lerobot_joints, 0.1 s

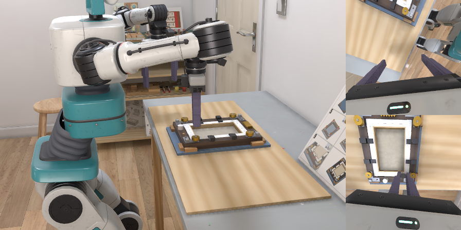R joints 105 30 -103 118 -82 79 -83, 362 -85 874, 1 -1 -100, -19 -98 0, 19. L joints 98 63 -81 136 -76 98 12, 306 228 937, 0 0 -100, -89 -46 0, 128. Torso joints 296. Base. Camera 18 -1316 1350, 20 92 -33, 98 -22 -3
{"right_j1.pos": 104.5, "right_j2.pos": 29.6, "right_j3.pos": -103.1, "right_j4.pos": 118.1, "right_j5.pos": -81.8, "right_j6.pos": 79.4, "right_j7.pos": -82.9, "right_grip.pos": 15, "left_j1.pos": 98.4, "left_j2.pos": 62.9, "left_j3.pos": -81.3, "left_j4.pos": 135.9, "left_j5.pos": -75.8, "left_j6.pos": 98.3, "left_j7.pos": 12.0, "left_grip.pos": 100, "t1.pos": 296.3, "forward.pos": 0.0, "left.pos": 0.0, "turn_left.pos": 0.0}

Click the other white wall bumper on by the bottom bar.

{"right_j1.pos": 103.6, "right_j2.pos": 25.7, "right_j3.pos": -102.6, "right_j4.pos": 121.6, "right_j5.pos": -82.7, "right_j6.pos": 78.1, "right_j7.pos": -75.4, "right_grip.pos": 0, "left_j1.pos": 98.4, "left_j2.pos": 62.8, "left_j3.pos": -81.3, "left_j4.pos": 135.9, "left_j5.pos": -75.8, "left_j6.pos": 98.3, "left_j7.pos": 11.9, "left_grip.pos": 100, "t1.pos": 296.2, "forward.pos": 0.1, "left.pos": 0.1, "turn_left.pos": 0.0}
